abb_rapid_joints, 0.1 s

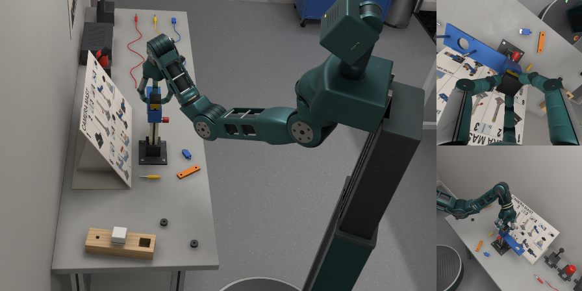R joints 17 53 82 -28 -105 -147, 589 -205 254, 0 3 -100, -42 91 3, 37, tips 0 -24 151, 24 14 152, -24 14 152. Torso joints 666. Base. Camera 74 1103 1360, 15 -72 -68, -94 -31 12
MoveAbsJ [17.2,53.1,82.4,-28.0,-105.2,-146.6], vmax, fine, tool0;
g_MoveTo 36.9;
Set_thumb [0.0,-24.2,151.1];
Set_index [24.5,14.1,152.0];
Set_middle [-24.1,13.9,152.1];
Set_torso [665.6];
Set_base [0.0,0.0,0.0];

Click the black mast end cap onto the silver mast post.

MoveAbsJ [17.3,53.0,82.9,-28.0,-105.3,-146.8], vmax, fine, tool0;
g_MoveTo 37.1;
Set_thumb [0.0,-24.9,151.1];
Set_index [25.5,14.1,152.0];
Set_middle [-25.1,13.9,152.1];
